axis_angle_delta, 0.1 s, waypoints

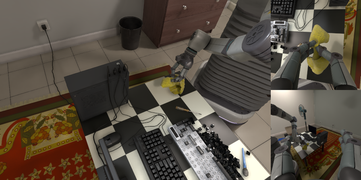R 650 -39 649, -28 96 -7, 96 29 3, 126, tips 0 -75 146, 12 74 147, -12 74 147. L 301 434 137, 13 52 -85, 87 -46 -15, 0, tips 0 5 146, 12 -7 148, -12 -8 147. Camera 170 1085 839, 29 -53 -80, -84 -54 5

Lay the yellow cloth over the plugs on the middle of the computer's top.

right position: 0.0 0.1 0.0; rotation: -0.03 -0.93 -0.36 0.3
left position: 0.3 1.4 -6.0; rotation: -0.05 -0.94 0.35 1.7; gripper: 0.0; thumb: 0.0 -2.8 -1.8; index: 0.0 2.4 -1.3; middle: 0.0 2.2 -1.2
